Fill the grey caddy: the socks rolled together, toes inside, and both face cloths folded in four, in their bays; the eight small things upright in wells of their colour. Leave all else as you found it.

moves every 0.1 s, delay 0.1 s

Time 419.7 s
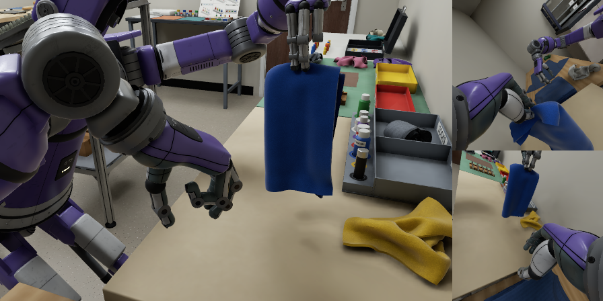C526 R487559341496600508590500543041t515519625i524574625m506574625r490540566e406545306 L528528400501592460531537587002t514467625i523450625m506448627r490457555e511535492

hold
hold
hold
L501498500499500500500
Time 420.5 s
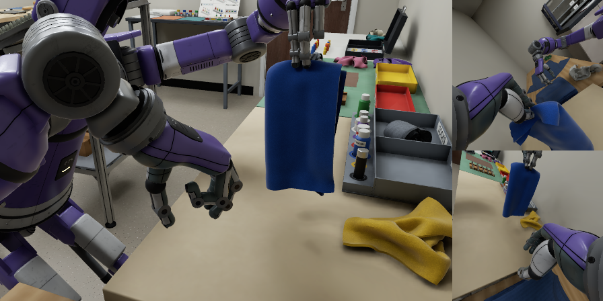C526 R487559341496600508590500543041t515519625i524574625m506574625r490540566e406545306 L529525400502591459530538587002t514467625i523450625m506448627r490457555e510534491

L503487498498498498500
L502488498498498498500
L502490499498498498500
L502493500
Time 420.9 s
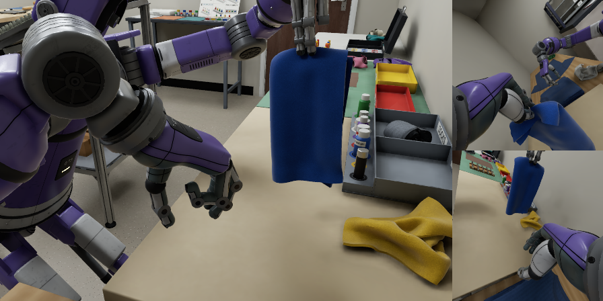C526 R487559341496600508590500543041t515519625i524574625m506574625r490540566e406545306 L530521399505590457529540587002t514467625i523450625m506448627r490457555e510533490

L501496500499499500500
hold
hold
hold
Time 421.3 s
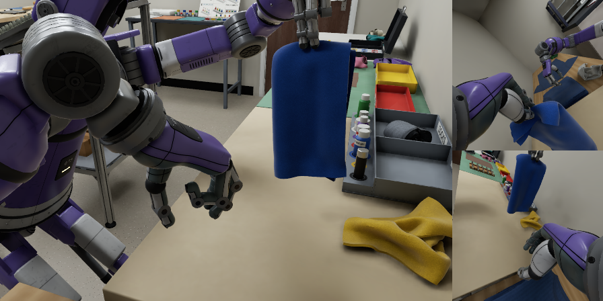C526 R487559341496600508590500543041t515519625i524574625m506574625r490540566e406545306 L530519399507589456528541587002t514467625i523450625m506448627r490457555e510532490

hold
hold
hold
B500501500
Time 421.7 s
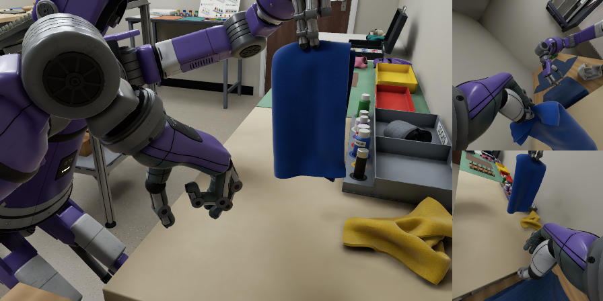C526 R487559341496600508590500543041t515519625i524574625m506574625r490540566e406545306 L530519399507589456528541587002t514467625i523450625m506448627r490457555e510532490

B502504500
B504510500
B506515500
L502500502 B508520501
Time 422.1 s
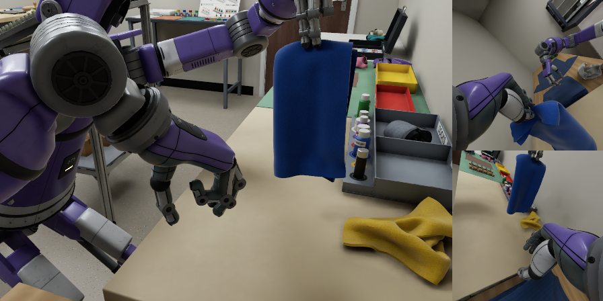C526 R489559343496600508590500543041t515519625i524574625m506574625r490540566e407545308 L532519401507589456528541587002t514467625i523450625m506448627r490457555e511532492

B509524501
B511528500
B512532500
B513534501
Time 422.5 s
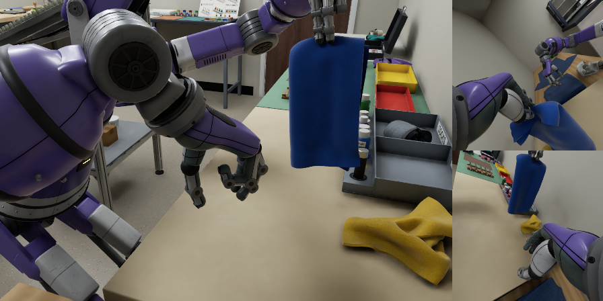C526 R497559352496600508590500543041t515519625i524574625m506574625r490540566e415545316 L540519410507589456528541587002t514467625i523450625m506448627r490457555e519532500

B513535501
B514536500
B514535500
B514535501
